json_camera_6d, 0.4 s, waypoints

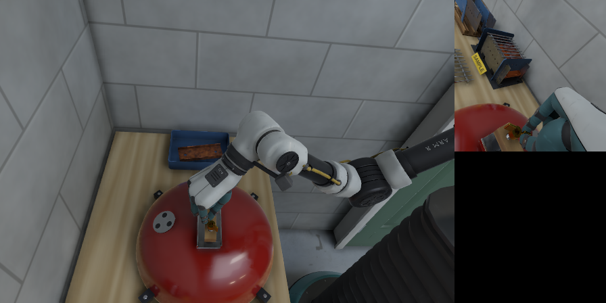R -46 144 642, -18 71 68, -80 30 -53, 0, tips 15 37 124, 17 51 125, 6 45 63, -11 43 56, -22 42 51. Base. Camera 808, 11 -66 -74
{"arm": {"position": [-0.046, 0.144, 0.642], "rotation": [0.579, 0.638, -0.508, -0.795, 0.303, -0.526], "gripper": 0.000, "thumb": [0.015, 0.037, 0.124], "index": [0.017, 0.051, 0.125], "middle": [0.006, 0.045, 0.063], "ring": [-0.011, 0.043, 0.056], "little": [-0.022, 0.042, 0.051]}, "base": [0.000, 0.000, 0.000]}

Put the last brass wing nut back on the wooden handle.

{"arm": {"position": [-0.046, 0.152, 0.651], "rotation": [0.578, 0.639, -0.508, -0.795, 0.302, -0.525], "gripper": 0.000, "thumb": [0.016, 0.047, 0.121], "index": [0.019, 0.039, 0.121], "middle": [0.006, 0.044, 0.063], "ring": [-0.011, 0.043, 0.056], "little": [-0.022, 0.042, 0.051]}, "base": [0.000, 0.000, 0.000]}
